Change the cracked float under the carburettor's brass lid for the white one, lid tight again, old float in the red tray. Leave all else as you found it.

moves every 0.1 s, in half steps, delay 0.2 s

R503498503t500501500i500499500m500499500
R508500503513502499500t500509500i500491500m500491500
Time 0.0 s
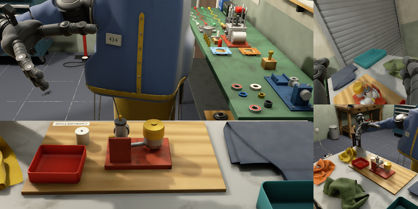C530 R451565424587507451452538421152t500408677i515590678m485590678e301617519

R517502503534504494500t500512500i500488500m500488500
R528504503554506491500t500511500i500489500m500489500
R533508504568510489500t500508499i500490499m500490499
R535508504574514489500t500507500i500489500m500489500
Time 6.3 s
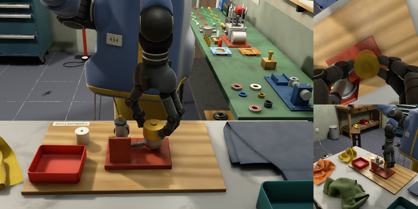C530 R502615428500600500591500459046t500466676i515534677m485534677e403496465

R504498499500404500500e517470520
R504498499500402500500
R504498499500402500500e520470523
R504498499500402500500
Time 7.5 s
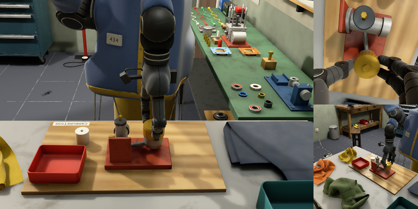C530 R502614427500600500474500596046t500466676i515534677m485534677e417476480

R506498503500398500500
R504498504499398499500
R503498503499398499500e533476530
R503498503500398500500
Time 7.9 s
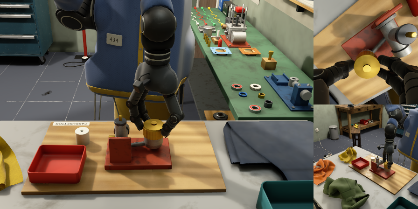C530 R503614427500600500413499550046t500466675i515535677m485535677e424470487

R503498503500398500500
R503498503500400500500e535482530
R501498504499410499500e516492513
R501498501500428500500t500520494e476510482
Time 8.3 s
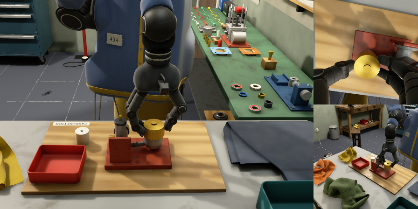C530 R503614427500600500403500474046t500466675i515535677m485535677e432465494

R501496501501454499500t500509498i500492499m500492499e463520469
R501496501501482499500t500499500i500499500m500499500e469516475
Rt500499500i500502500m500502500e479514479
R503496500t500498500i500503500m500503500e482514482
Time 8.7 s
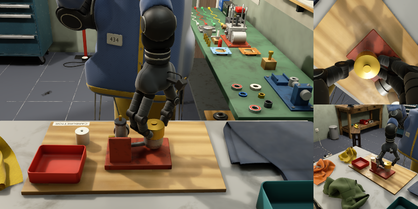C530 R503614428500600500431500428046t500466676i515535678m485535678e431465494

R504490501500512500500t500497500i500504500m500504500e482512484
R501480501500528500500e482506490
R501478501500554500500i500501500
R501480501499582501500t500498500
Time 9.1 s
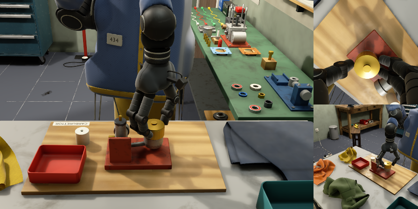C530 R503613428500600500430500429052t500463676i515538678m485538678e427467491

R501486499499598501500i500501500
R503492500500602500500t500498500
R503498500500600500500e474530466
R503498500500600500500
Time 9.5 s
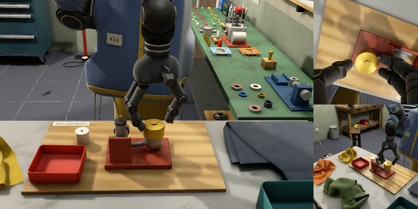C530 R503609427500600500402500478056t500460676i515539678m485539678e420470487

R503498500500602500500e477532469
R500498500500600500500
R501498501501600501500
R501500501501598501500e484530470
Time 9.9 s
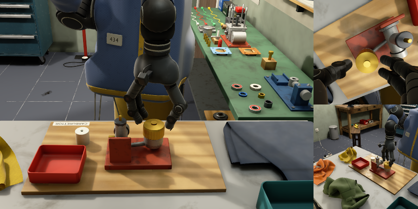C530 R503609427500600500415501553058t500459676i515540678m485540678e414476481

R501500501500596500500
R501498501500596500500
R499498501501598501500e486532475
R499500501501596501500
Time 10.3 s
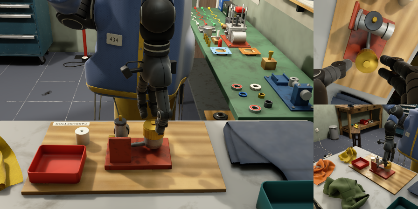C530 R503609427501600500475500597058t500459676i515540678m485540678e408483474

R503498503499596501500
R501500501499594501500e496516487
R500500503501590501500e499510493
R501498504501586501500
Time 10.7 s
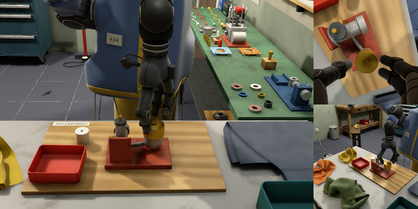C530 R502609427501600500547500588058t500459676i515540678m485540678e404490469

R503498503500590500500
R501498501500594500500e489528480
R501500504500596500500
R503498506500596500500
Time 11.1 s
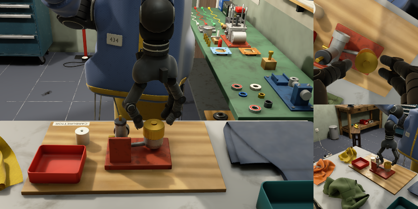C530 R502609427500600500593500538058t500459676i515540678m485540678e402494466

R503504503500594500500e493532479
R501510501500592500500
R504516504500582500500t500506500i500493500m500495500e500520486
R503522503501562501500t500509500i500490500e510496501
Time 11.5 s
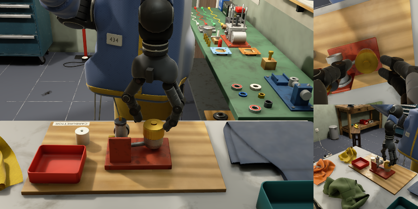C530 R502610427500600500594499466058t500459676i515540678m485540678e400500462

R503518503500538500500t500504500i500495500e510496501
R503508503500516500500t500499500i500501500m500495500
R500500500500504500500t500506499i500496499m500495499
Rt500515496i500488497m500489497
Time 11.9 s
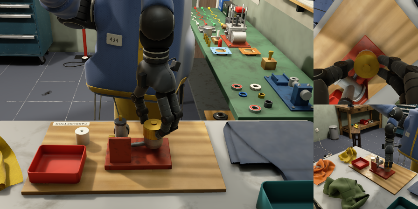C530 R502614428500600500567500426049t500464676i515535678m485536678e401501461

Rt500523493i500482495m500483495
R501498501499490501500i500483496
R501498501499472501500t500522494i500482496m500483496
R501498501500448500500
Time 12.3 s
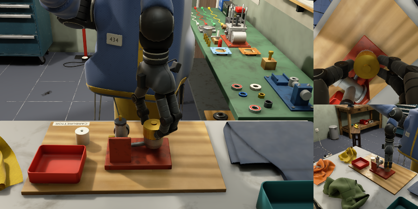C530 R502614428500600500566500424046t500465676i515534678m485534677e401502461

R501498499500424500500e507480513
R501498499500410500500
R503498500500406500500e513472518
R503498500500404500500
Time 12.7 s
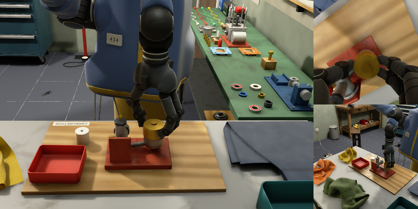C530 R502614428500600500589500454045t500466676i515534678m485534677e402499463

R503498500500404500500
R504498499500404500500e516472518
R504498499500404500500t500520494i500484496m500485496
R504498499499402501500e518470521
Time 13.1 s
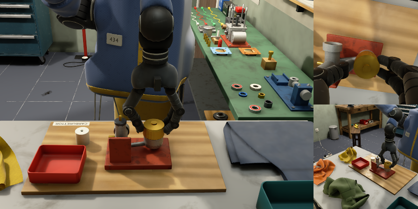C530 R502614427500600500597500525045t500466676i515533678m485534677e404493467

R504498499499402499500
R506498500500400500500e518470524
R506498500500400500500
R507498501500400500500e526470525
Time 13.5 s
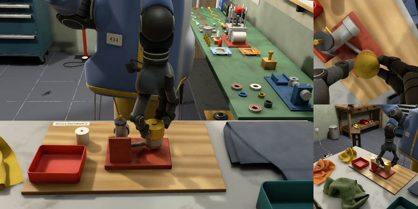C530 R502614427500600500554500584045t500466676i515534678m485534677e408486472

R504498501499402499500
R506498503499400499500
R506498503500400500500e530472527
R506498503500400500500
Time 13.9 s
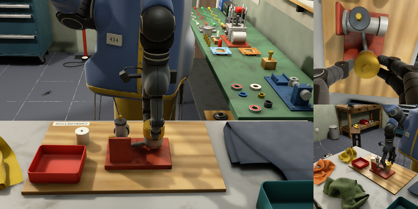C530 R502614427500600500481500598045t500466676i515534678m485534677e414479478

R506498503500400500500
R504498504500402500500e531476528
R504498504499400499500
R504498504500402500500
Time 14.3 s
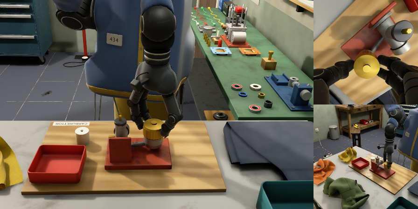C530 R503614427500600500418499557045t500466676i515534678m485534678e421473484

R503496503500402500500e537478528
R503498503500398500500
R501498504500402500500
R501496504500418500500e496502496
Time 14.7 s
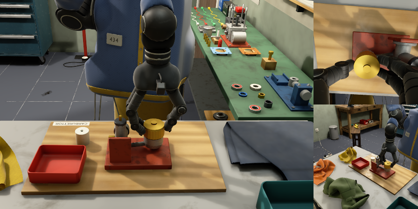C530 R503614427500600500401500484045t500466676i515534678m485534678e429467491

R503496503500440500500t500514496i500488497m500489498e466518472
R501496501501470499500t500504499i500496499m500496499
R501496501500492500500t500499500i500501500m500501500
R503496503t500498500i500502500m500502500
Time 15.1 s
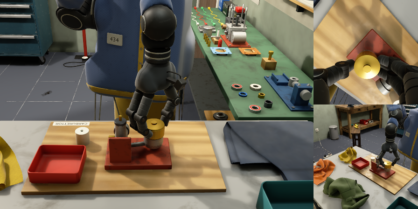C530 R503614428500600500429500429046t500466676i515534678m485535678e429466492

R503492503500504500500t500497500i500503500m500503500
R501486501500520500500t500496500i500503500m500503500
R500480500500540500500i500503500m500503500
R503478500500568500500i500502500m500501500
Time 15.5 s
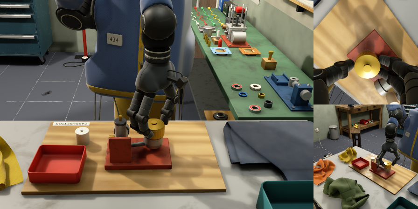C530 R503613428500600500431500427051t500464676i515537678m485538678e428466492

R503480500500590500500t500498500
R503488500500600500500
R503496500500602500500e473530468
R503500500501602501500
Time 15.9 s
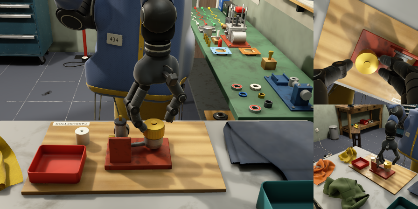C530 R503609428500600500405500468057t500460676i515540678m485540678e422468489

R503498500501600501500
R500498500500600500500m500501500e476530468
R500500500499602501500
R501500501499600501500
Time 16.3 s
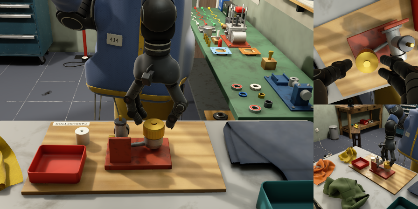C530 R503609427500600500410500544058t500459676i515540678m485540678e415475482

R501498501500598500500e480532472
R499498501500596500500
R500500503501596501500
R501498501501596501500e487532473
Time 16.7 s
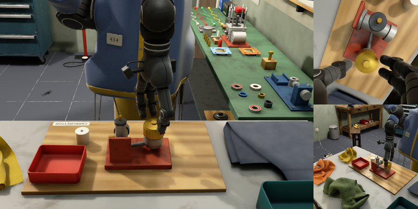C530 R502609427501600500467500594058t500459676i515540678m485540678e409481476

R501498501500596500500
R503498503500598500500e487530476
R500500503501596501500
R500500503501594501500
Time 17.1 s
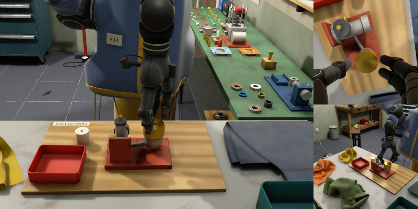C530 R502609427501600500539500592058t500459676i515540678m485540678e405488471

R503500503500596500500e490532479
R503498503499596501500
R501496504499596501500
R501498504500596500500e491530480
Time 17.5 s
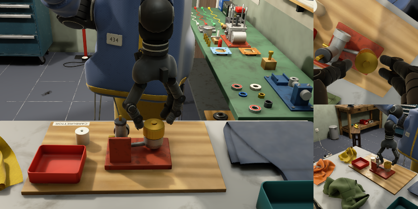C530 R502609427501600500591499541058t500459676i515540678m485540678e402495466

R501504501500596500500
R503510503500594500500e496534479
R503516503501586501500t500505500i500495500m500494500e499524484
R504518504500564500500t500509500m500490500e506498500
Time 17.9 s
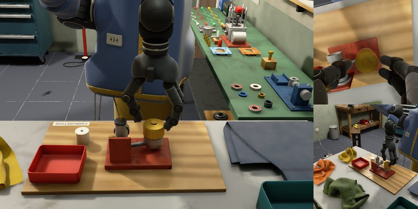C530 R502610428500600500592500460058t500459676i515540678m485540678e399503461

R504520504500542500500t500504500i500495500m500495500e511480511
R503510503500520500500t500499500i500495500m500501500e506484508
Rt500504499i500496499m500495499
Rt500514497i500491498m500488498
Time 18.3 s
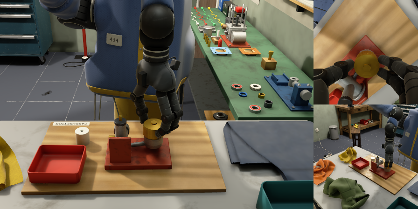C530 R502614428500600500567500426049t500464676i515536678m485536678e401501462

Rt500522494i500484496m500482496
R501498501500494500500t500523493i500483495m500482495
R501498501500476500500i500482495m500482495
R501498501500454500500
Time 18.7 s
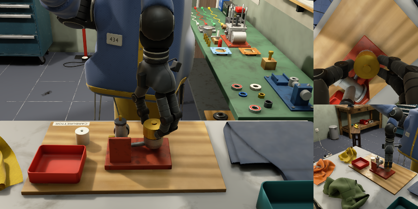C530 R502614428500600500566500425046t500466676i515534678m485535678e401500462

R500498500500430500500t500521494i500483496m500482496e510480513
R501498499499412501500
R501498499499406501500
R501498499500404500500e513474518
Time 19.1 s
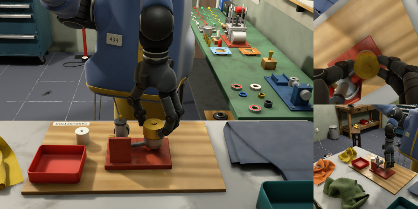C530 R502614428500600500587500451046t500466676i515533678m485534678e402498464

R501498499500404500500
R503498500500406500500t500521494i500485496m500484496e517472520
R504498499500404500500t500520494
R504498499500402500500e520472520
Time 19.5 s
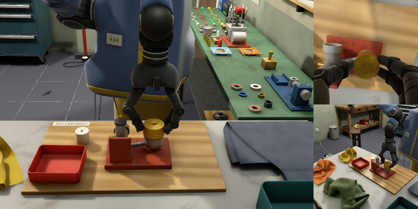C530 R502614427500600500598500521046t500466676i515533678m485534678e405491468

R506498500500400500500
R506498500500402500500e523472523
R506498500499400499500
R507498501499400499500e526472525
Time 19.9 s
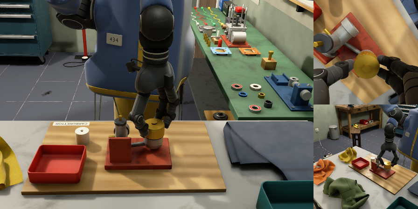C530 R502614427500600501557500582046t500465676i515533678m485534678e409485473

R507498501500400500500
R507498501500400500500
R506498503500402500500e528474525
R507498504499400499500
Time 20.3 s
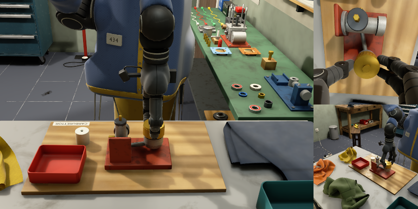C530 R502614427500600500484500599046t500466676i515533678m485534678e415478479

R507498504499400499500e531474528
R504498504500400500500e535474530
R506498506500402500500
R506498506500402500500
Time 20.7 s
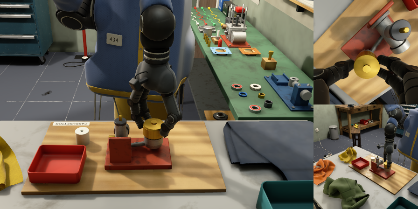C530 R502614427500600500420500560046t500466676i515533678m485534678e421471485

R503498506500400500500e535478530
R503498506500398500500
R503498506500400500500
R501498504500414500500e506498503
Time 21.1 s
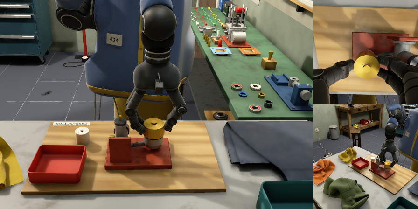C530 R503614427500600500401500488046t500466676i515534678m485534678e430466492

R501498504500436500500t500516496i500487497m500486497e472514477
R501496504500464500500t500506499i500495499m500495499e470516476
R501496504500488500500t500499500i500501500m500501500
R503496503500498500500t500498500i500502500m500502500
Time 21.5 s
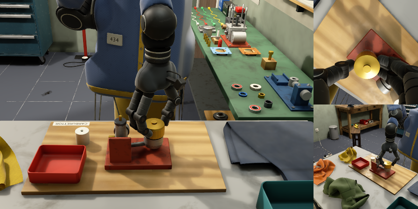C530 R503614428500600500428500431046t500466676i515534678m485535678e431465494

R503494503500502500500t500497500i500503500m500503500
R501488501500516500500t500496500i500503500m500503500
R501480501500536500500i500503500m500503500
R503478500500564500500m500502500
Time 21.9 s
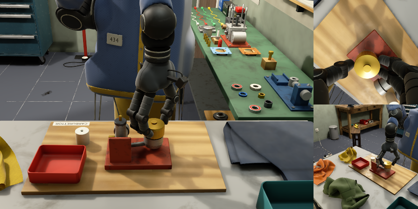C530 R503613428500600500432500427051t500463676i515537678m485538678e429465493

R503480500500588500500t500498500m500501500e472516480
R503488500500598500500e470520473
R501494501500602500500e470526468
R501498501500602500500
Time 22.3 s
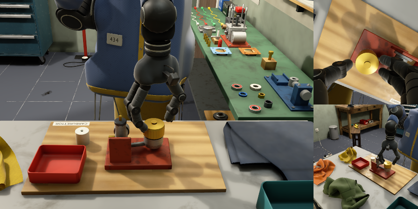C530 R503609428500600500406500465057t500460676i515539678m485540678e424467491

R501500499500600500500t500499500
R501498499501600501500
R501498501501600501500e483530469
R501498501499602501500
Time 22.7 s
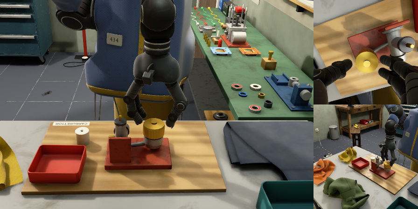C530 R503609427501600500409501541058t500459676i515539678m485540678e416473484

R501500501499602501500
R501500501500600500500e482532470
R501500501500598500500
R501498501501596501500
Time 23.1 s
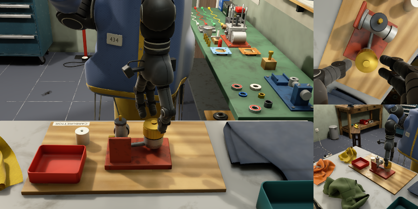C530 R503608427500600500464500593058t500459676i515539678m485540678e410480477

R500498503501596501500e486532475
R500500503500596500500
R500498503500596500500e486530477
R501498501500598500500
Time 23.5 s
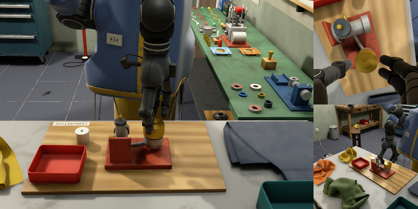C530 R502609427500600500537500593058t500459676i515539678m485540678e406486472

R503498503501596501500
R503500503501596501500e491530477
R503500503500596500500
R501498504499596501500
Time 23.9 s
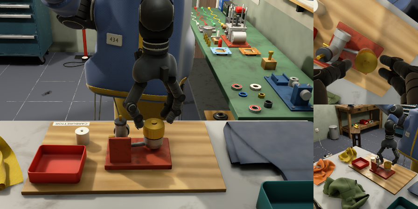C530 R502608427500600500590500543058t500459676i515539678m485540678e402493467

R501502504500596500500e494530480
R503508503500594500500
R503514503500586500500t500505500i500495500m500495500e499528482
R503520503501568501500t500510500e506504497
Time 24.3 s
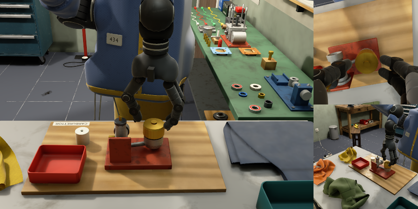C530 R502609428500600500595500470058t500459676i515539678m485540678e400499463

R503520503500546500500t500505500i500495500m500495500e508494503
R503510503500522500500t500505500i500499500m500495500
R501502501500506500500t500504499i500496499m500495499
Rt500513497i500490498m500489498
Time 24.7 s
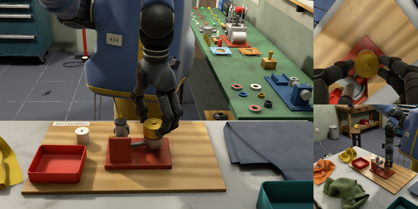C530 R502613428500600500568500426049t500464677i515536678m485537678e401501461

Rt500521494i500483496m500483496
R501500501500494500500t500522493i500483496m500482495
R501500501500476500500t500523493i500483496m500481495
R501500501500454500500t500522493
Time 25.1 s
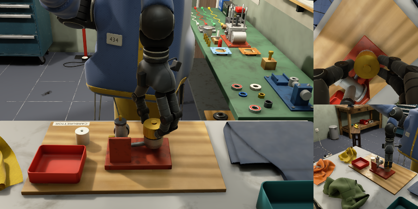C530 R502613428500600500566500425047t500465676i515534678m485536678e401501461

R501500499500430500500e509482511
R501498499500412500500t500521494m500482496
R503498500499404501500e513472518
R503500500499402501500
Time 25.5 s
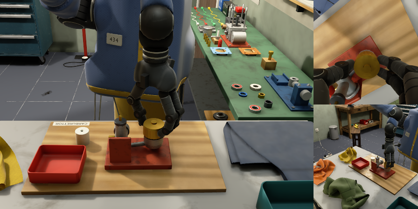C530 R502614428500600500587500451046t500466676i515534678m485535678e401499463

R503500500500404500500e516472518
R504498499500404500500
R504498499500404500500t500521494i500485496m500484496
R506500500500402500500e517472520
